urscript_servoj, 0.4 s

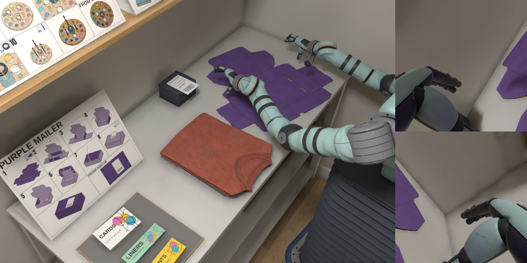R joints 30 26 -5 82 4 -45 40, 664 -344 81, 54 -21 -82, 83 -6 56, 81, tips 13 -10 103, 18 89 104, 3 90 105. L joints 54 2 -16 50 -12 -33 41, 733 52 80, 57 2 -82, -80 22 -56, 81, tips 13 10 103, 18 -89 104, 3 -90 105. Torso joints 269. Base. Camera -117 1044 1140, 49 -49 -72, -71 -71 0
servoj([0.5285, 0.4460, -0.0901, 1.4311, 0.0679, -0.7901, 0.6933]) # right
rq_move(0) # right
set_thumb([0.013, -0.010, 0.103]) # right
set_index([0.018, 0.089, 0.104]) # right
set_middle([0.003, 0.090, 0.105]) # right
servoj([0.9511, 0.0426, -0.2824, 0.8725, -0.2088, -0.5734, 0.7187]) # left
rq_move(0) # left
set_thumb([0.013, 0.010, 0.103]) # left
set_index([0.018, -0.089, 0.104]) # left
set_middle([0.003, -0.090, 0.105]) # left
set_torso([0.269])
set_base([0.000, 0.000, 0.0000])

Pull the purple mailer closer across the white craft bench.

servoj([0.5289, 0.3599, 0.0409, 1.5216, 0.1123, -0.8450, 0.5315]) # right
servoj([0.9152, -0.0214, -0.1303, 1.0115, -0.1818, -0.6273, 0.5215]) # left
set_torso([0.239])
set_base([0.000, 0.000, 0.0001])
